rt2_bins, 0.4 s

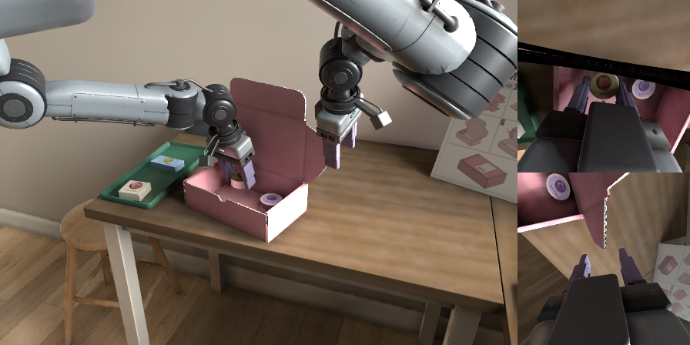R 551 -190 892, 35 9 -93, 94 -4 34, 54. L 520 44 772, 31 -1 -95, -4 -100 0, 49. Base. Camera -210 -527 1289, 72 51 -48, 57 -82 -1

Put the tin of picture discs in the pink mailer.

0 128 128 128 128 128 128 107 130 128 107 128 128 128 90 128 128 128
